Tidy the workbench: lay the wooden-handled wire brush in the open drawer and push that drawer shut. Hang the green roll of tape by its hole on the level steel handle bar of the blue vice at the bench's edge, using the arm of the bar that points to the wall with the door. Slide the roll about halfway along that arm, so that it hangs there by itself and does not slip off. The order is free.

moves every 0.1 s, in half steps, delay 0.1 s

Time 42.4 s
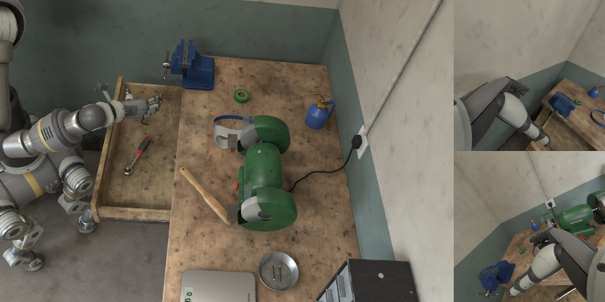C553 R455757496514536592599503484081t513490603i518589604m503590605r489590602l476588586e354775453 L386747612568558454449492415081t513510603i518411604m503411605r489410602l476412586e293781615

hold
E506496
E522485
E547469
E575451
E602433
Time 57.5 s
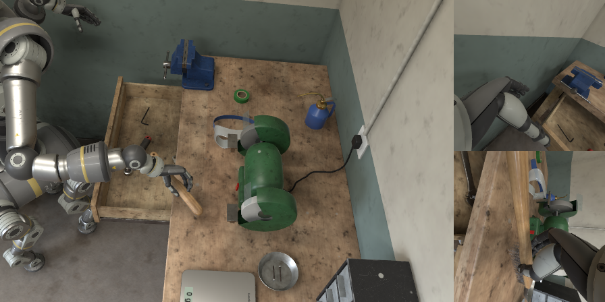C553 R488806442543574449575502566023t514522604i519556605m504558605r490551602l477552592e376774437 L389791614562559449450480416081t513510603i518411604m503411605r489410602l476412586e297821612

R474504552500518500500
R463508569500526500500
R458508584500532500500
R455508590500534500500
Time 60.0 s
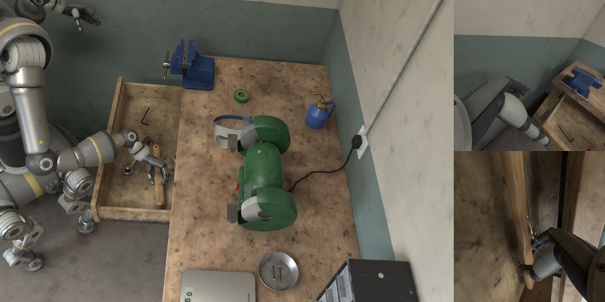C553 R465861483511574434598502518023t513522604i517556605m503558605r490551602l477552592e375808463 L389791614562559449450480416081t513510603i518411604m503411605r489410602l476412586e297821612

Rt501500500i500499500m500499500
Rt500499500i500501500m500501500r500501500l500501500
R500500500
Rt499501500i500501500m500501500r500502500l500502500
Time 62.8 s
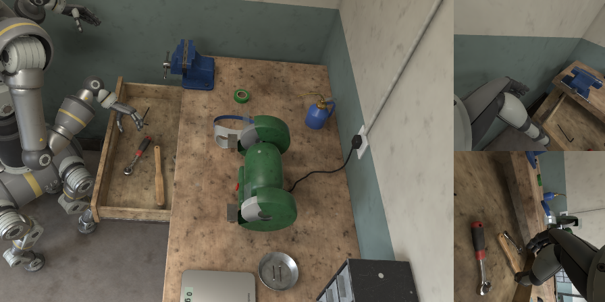C553 R436830522520582446598485514050t512508604i518571606m503571605r490571602l476573592e368816473 L389791614562559449450480416081t513510603i518411604m503411605r489410602l476412586e297821612

R441500585511502491500
R441502585511502491500
R441502585509502493500
R439502585509502493500
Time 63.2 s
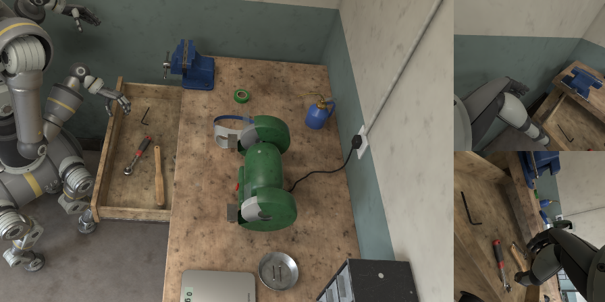C553 R423830541525584452597478511050t512508604i518571606m503571605r490571602l476573592e358822489 L389791614562559449450480416081t513510603i518411604m503411605r489410602l476412586e297821612

R439502585509502491500e473510558
R441502585511500491500e476506558
R441502585511500491500e478504558
R441506585509502491500e492504557
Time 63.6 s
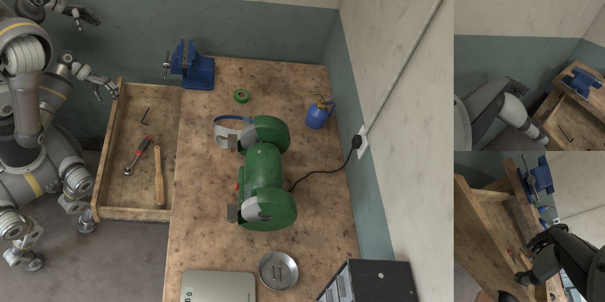C553 R410830560530586459595471508050t512508604i518571606m503571605r490571602l476573592e352825502 L389791614562559449450480416081t513510603i518411604m503411605r489410602l476412586e297821612

R440516583509502493500e520506553
R453540566508502493500e527506534
R473572538506500496500e513502509
R487592515e499500492
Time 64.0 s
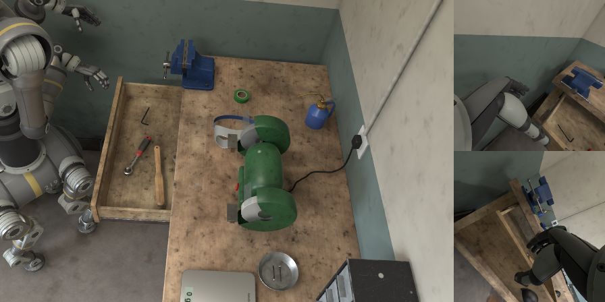C553 R399837576535586463593464505050t512508604i518571606m503571605r490571602l476573592e354826513 L389791614562559449450480416081t513510603i518411604m503411605r489410602l476412586e297821612

R496594504e497500490
R508578501
R522552498
R530526498
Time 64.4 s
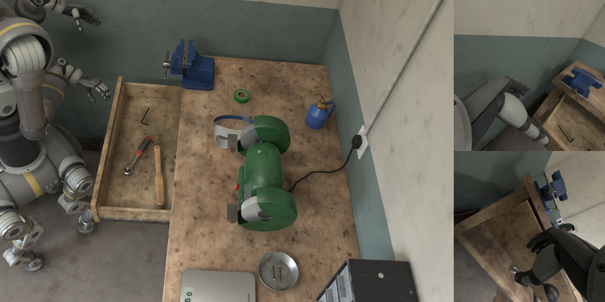C553 R399855577535586464593464505050t512508604i518571606m503571605r490571602l476573592e354826512 L389791615562559449450480416081t513510603i518411604m503411605r489410602l476412586e297821612

R532510499
R524502500
R512500501
R508500499
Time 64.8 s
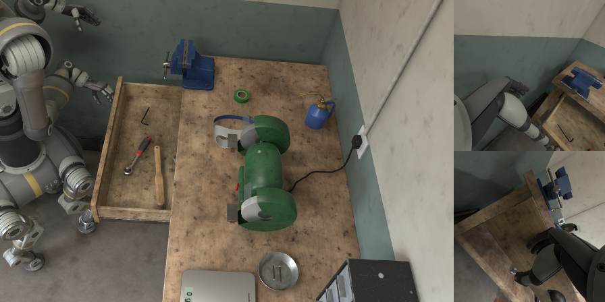C553 R404857577535587464593464505048t512508604i518571606m503566605r490571602l476573592e357826512 L389791614562559449450480416081t513510603i518411604m503411605r489410602l476412586e297821612

Rm501506500
Rm501507500
R514502499500500500500m501509500
R530502498502500498500
R556506498506498494500m501511501
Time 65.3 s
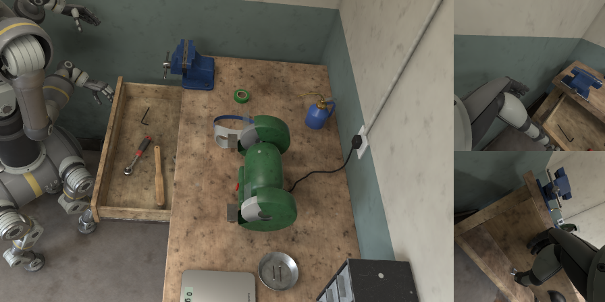C553 R404857577536586465593463505047t512508604i518571606m503564605r490571602l476573592e357826512 L388791614562559449450480416081t513510603i518411604m503411605r489410602l476412586e297821612

R586508495509496491500m501513501
R602510494511496489500m502515500
R606510494511496489500m502517500r500502500
R606512494511494489500m502518500e573494484
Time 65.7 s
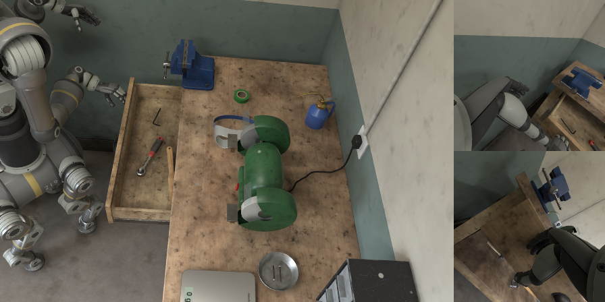C553 R420857577546584471589454505046t512508604i517569606m503564604r490570602l476573592e364826510 L389791614562559449450481416081t513510603i518411604m503411605r489410602l476412586e297821612

R608512495511494487500i500503500m502518501e579492486
R610512495511496487500m502519501e567490491
R608512495511496489500m502519500
R608512495511494489500m502518500
